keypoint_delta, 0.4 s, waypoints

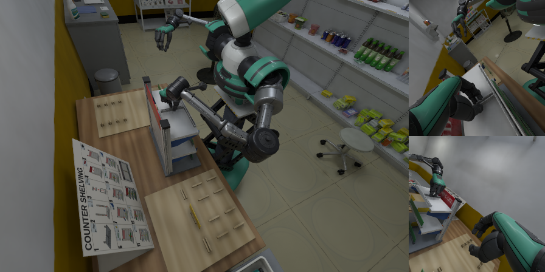R -186 489 1061, -13 85 -51, -48 -50 -72, 22, tips 15 28 124, 24 65 125, 6 65 125, -10 40 66, -21 39 59. L -87 560 652, -3 100 8, 38 8 -92, 4, tips 15 -39 124, 24 -58 125, 5 -58 125, -10 -43 56, -22 -42 51. Base. Camera 1582, 7 75 66, 100 -9 0

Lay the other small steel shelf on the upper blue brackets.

R500500500502502503498498497t500500500i500500500r500500500l500500500 L498513500498499503501499495t502479492i498509497m500512495r500500500l500500500
